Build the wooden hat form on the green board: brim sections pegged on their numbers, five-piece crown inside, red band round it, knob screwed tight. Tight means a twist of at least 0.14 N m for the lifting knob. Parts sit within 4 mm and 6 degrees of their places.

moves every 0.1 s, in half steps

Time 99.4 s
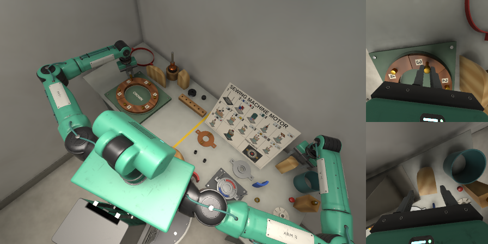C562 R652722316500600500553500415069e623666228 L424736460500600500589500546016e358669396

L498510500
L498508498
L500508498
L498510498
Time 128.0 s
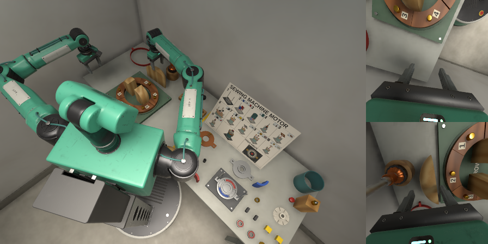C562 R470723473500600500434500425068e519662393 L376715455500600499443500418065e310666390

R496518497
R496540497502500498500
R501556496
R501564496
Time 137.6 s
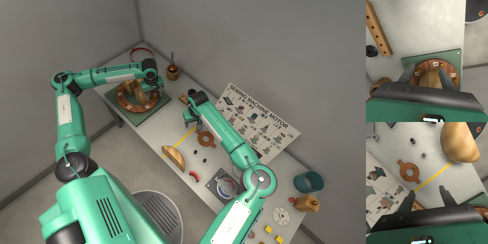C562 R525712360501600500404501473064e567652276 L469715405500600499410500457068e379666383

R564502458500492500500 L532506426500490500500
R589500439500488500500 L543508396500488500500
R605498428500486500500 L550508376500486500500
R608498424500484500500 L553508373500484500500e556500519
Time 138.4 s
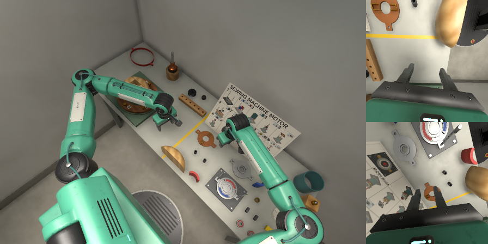C562 R565713333501600501411501455034e593654243 L488720358500600500421500439068e401668389

R610500425500484500500 L553508375498486500500
R608500424500484500500 L548508382498486500500
R607498426498486500500e523504419 L538508401500488500500e598504496
R607500426498486500500e518502424 L529506424500490498500e578500494
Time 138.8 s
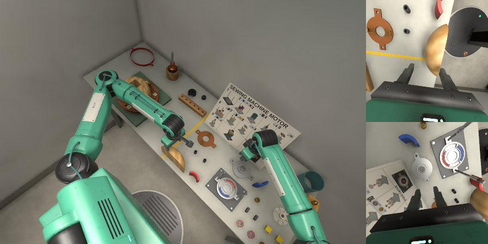C562 R589714316500600500417500445034e600655224 L498722334500600500427500431068e424669389

R607498426500486500500e514504423 L518502452
R607500426500484498500 L508502475498498500500
R607500428500484498500 L502500490
R607500428500486500500
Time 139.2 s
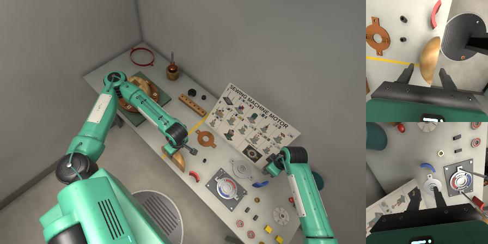C562 R612714301500600501423501436034e602657207 L501723327500600500429500429068e431669388

R607500426498486500500
R607500426498484498500
R607500428500484498500e500506464
R605500428500486500500e500502476
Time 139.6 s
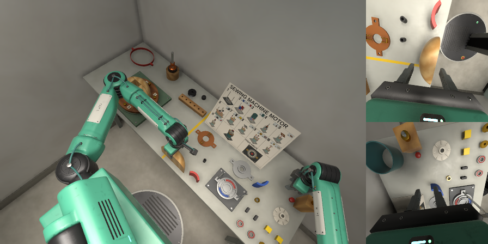C562 R635714284500600500431500428034e602659197 L501723327500600500429500429068e431669388

R603500430500486500500e500502486
R598500433500486498500 L498500500
R582498444500488498500
R559498459500490498500
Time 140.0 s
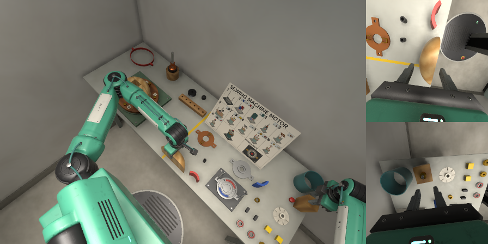C562 R656715270500600501438500421034e602660193 L501723327500600500429500429068e431669388

R536496476
R518496487498498498500
R505498495
hold
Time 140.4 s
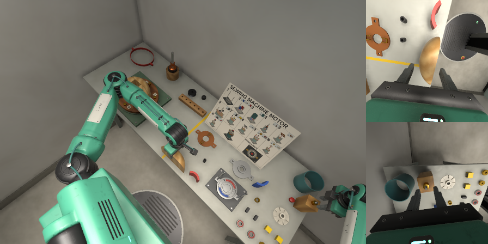C562 R662715266500600500441500420034e602660193 L501723327500600500429500429068e431669388

R498498500500500500500
hold
hold
R496496501
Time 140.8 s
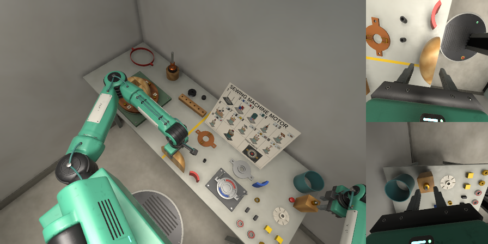C562 R662715266500600500441500420034e602660194 L501723327500600500429500429068e431669388

hold
R494496501
R493494503
hold
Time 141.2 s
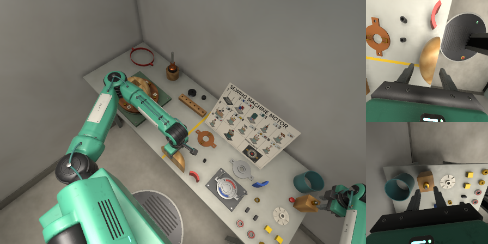C562 R661714267500600500441500419034e602660194 L501723327500600500429500429068e431669388

R496496501
hold
hold
L495502503500498500500
L495506507
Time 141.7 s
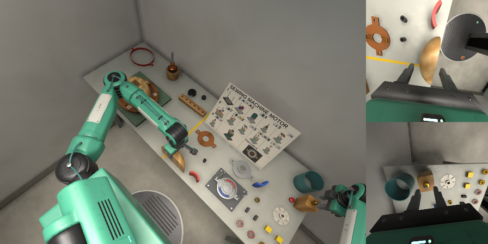C562 R661715267500600500441500420034e602660194 L501723327500600500430500429068e431669388

L495512507500498500500
L495520503
L498538500
L498556500
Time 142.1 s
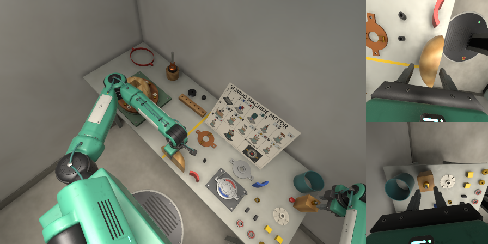C562 R661715267500600500441500420034e602660194 L501730328500600500430500429068e430672388

L498564500
L498562500
L498546500
L496528497
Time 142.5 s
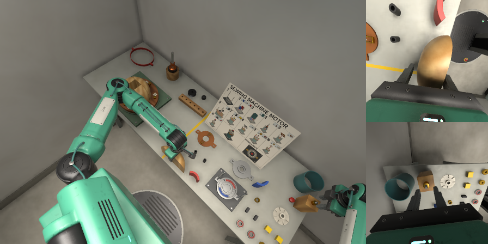C562 R661715267500600500441500420034e602660194 L501741328500600500430500428068e430680387

L496512499
hold
L498498500
hold
L498498500500500500460
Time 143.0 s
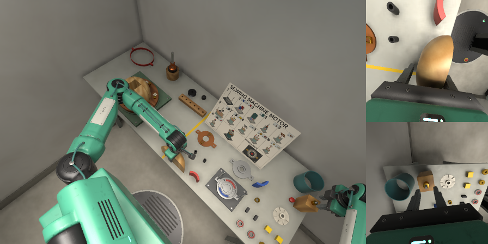C562 R661715267500600500441500420034e602660194 L501743328500600500430500428068e430681387

L498498500500500500460
L498498500500500500460
L498498500500500500490
L498498500500500500490
L498488500500500500490
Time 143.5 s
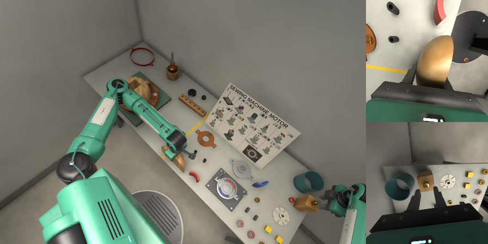C562 R661715267500600500441500420034e602660194 L501742328500600500430500428052e430681387

L496476501500498500500
L486458514500486498500
L473442530500470498500e456464509
L450434559500442500500e417458511
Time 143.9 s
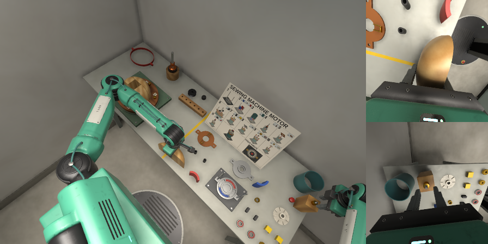C562 R661715267500600500441500420034e602660194 L497733333500600500442500418052e425676388

L428434582498420500500e380464505
L415436598498406500500e359470495
L412436603500400500500e359472485
L415438602500398500500e370474477
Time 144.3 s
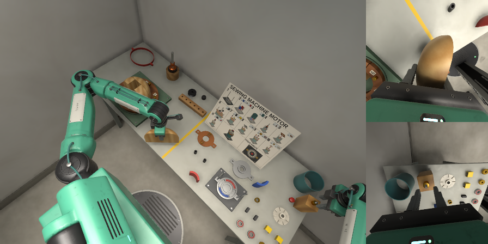C562 R661714267500600500441500420034e602660194 L480720354501600500509499400052e397669388

L415436602500398500500e378478466
L412436603500398500500e389484462
L412438603500400502500e403488460
L415448602500400502500e419488461
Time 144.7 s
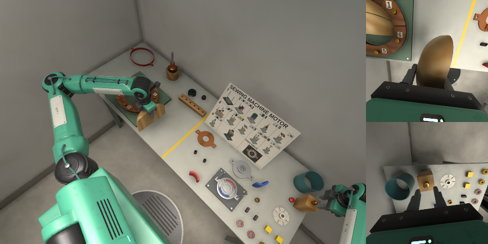C562 R661714267500600500441500420034e602660194 L462707375501600499574499433052e372665380

L415460602500398500500
L414476604502398500500
L412490603502398502500
L414496604500400500500
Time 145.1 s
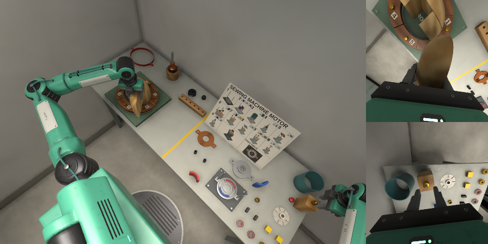C562 R661714267500600500441500420034e602660194 L444703397500600500600500502052e357665372

L415496602500400500500
L422498593500408500500
L435500579502422500500
L450514559502442502500
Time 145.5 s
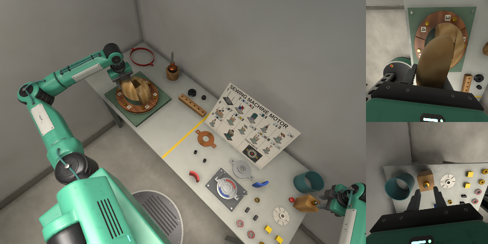C562 R661714267500600500441500420034e602660194 L428704416501600500579500561052e351666367

L467534539502462502500
L484568522502480500500
L495592507500492500500
L498592500500498500500
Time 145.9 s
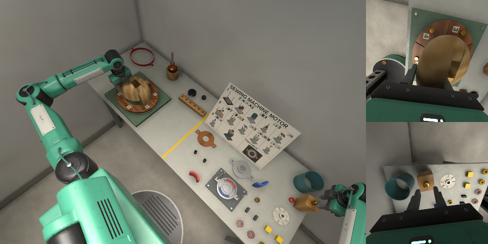C562 R661714267500600500441500420034e602660194 L425720420500600500570500571052e349668366

L500572498
L501546496
L500522498
L498506498
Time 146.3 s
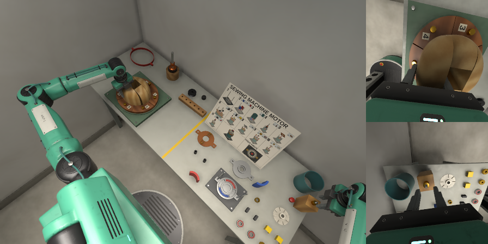C562 R661714267500600500441500420034e602660194 L425729420500600500570500571052e349669366

hold
hold
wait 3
L503494496
hold
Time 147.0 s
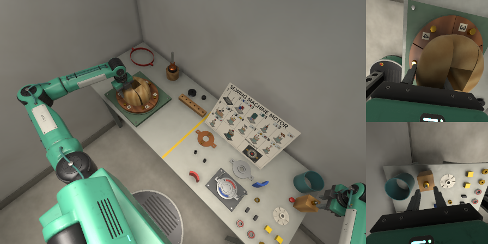C562 R661714267500600500441500420034e602660194 L425729420500600500570500571052e349669366

hold
L500496498
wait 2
R502502498 L500498502
R504506499 L501500504
R502510498 L503500507
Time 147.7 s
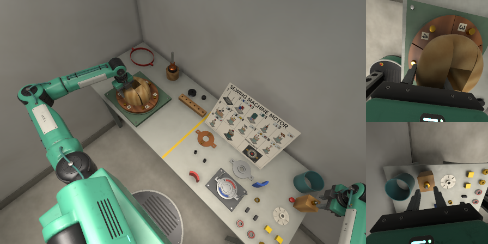C562 R662715267500600500441500420034e602660194 L426730421500600500570500571052e350669366

R500510498 L505500505
R498508498 L505498505
R498508498 L505500505
R498510498 L504502503
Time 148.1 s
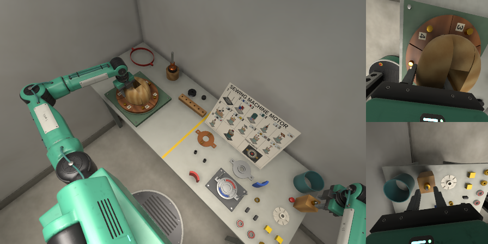C562 R662717267500600500441500420034e603661194 L427731422500600500570500571052e351669368

R500512498 L502506498
R500510498 L500506498
R498510498 L498506498
R498510498 L498506498
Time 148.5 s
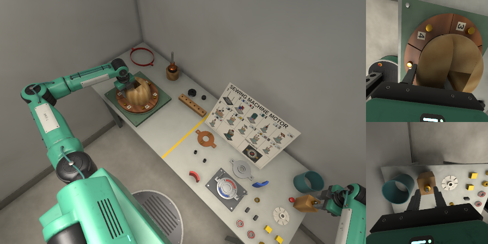C562 R662720267500600500441500420034e603662195 L427733423500600500570500571052e352669368

R499510496 L498506498
R501510496 L498506498
R500510498 L499506496
R498510500 L499506496
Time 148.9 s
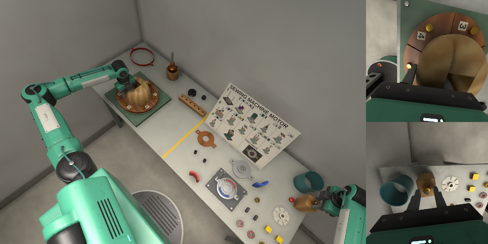C562 R662723267500600500441500420034e603664195 L427735422500600500570500571052e352669368

R498510498 L498504498
R499510496 L500504498
R498508498 L500502498
R498506498 L500502498
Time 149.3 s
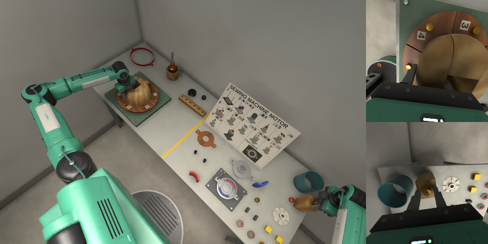C562 R662725267500600500441500420034e603664194 L427737422500600500570500571052e352670368

L498500498
hold
L498498498
hold
hold
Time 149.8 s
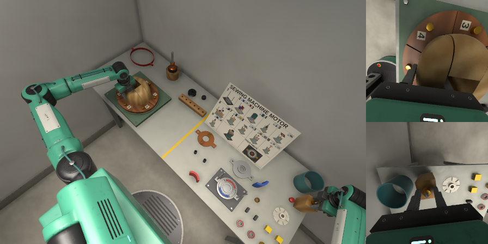C562 R662725267500600500441500420034e603665194 L427737422500600500570500571052e352670368

hold
R500498498
R501498496
R501500496
hold
R500498498
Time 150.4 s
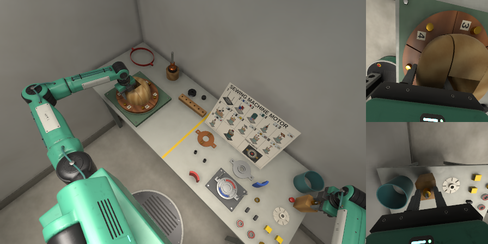C562 R662726267500600500441500420034e603665194 L427737422500600500570500571052e352670368

hold
L498496498
hold
R498498498
hold
R498498498500500500466 L500496498500500500513
L500498498
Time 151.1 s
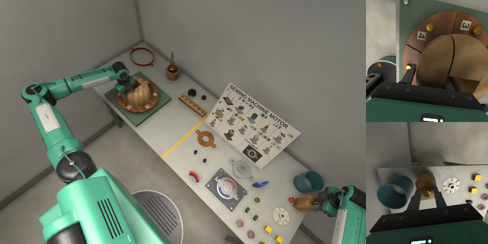C562 R662725267500600500441500420028e603665195 L427737422500600500570500571065e352670368

hold
hold
hold
R498494498 L498488498
R498484498 L500470498
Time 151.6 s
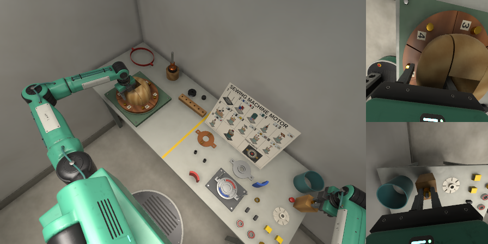C562 R662725267500600500441500420019e603665195 L427737422500600500570500571065e352670368

R500468498 L502440498
R498454498 L507410497
R487446492 L528396490
R470444485 L560398481
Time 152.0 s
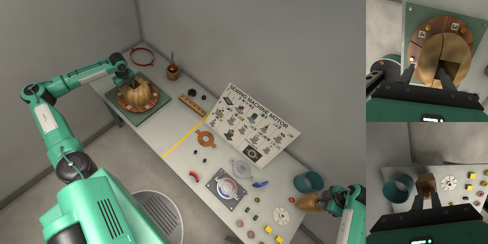C562 R661717266500600500441500419019e602662193 L430720422500600500570500571065e353668369

R440450472 L590420470
R408456457 L610450461
R385468447 L617476454
R377482444 L616490448
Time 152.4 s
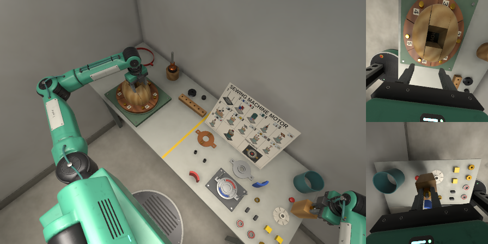C562 R644708259501600500441501420019e599659176 L452708414500600500570500571065e367668378

R389492449e476504421 L611498443e582494542
R409496461e479498442 L607500438e583486536
R437498474e487504466 L604498434
R464500484e493506481 L601500427
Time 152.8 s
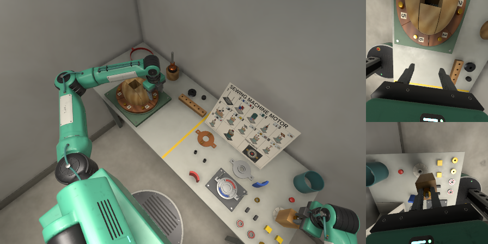C562 R625707251501600500441501419019e595660163 L475708401500600500570500571065e384666385

R483500491e497498493 L596500420
Re500498500 L591500415
L585498411
L582496406
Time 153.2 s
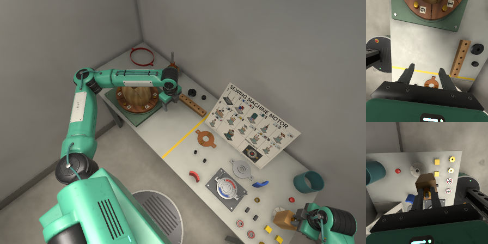C562 R623708250500600500441500420019e594660161 L495708384500600500570500571065e403666389

L577498403
L569498402
L557500410
L544500426
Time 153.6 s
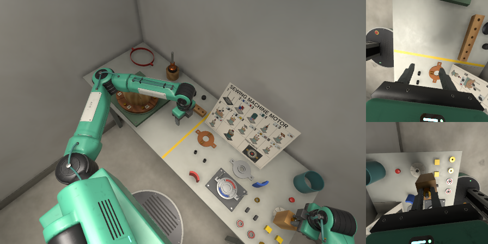C562 R623708250500600500441500420019e594660161 L510708363500600500570500571065e422666389

L528500450
L513498470
L504498487
hold
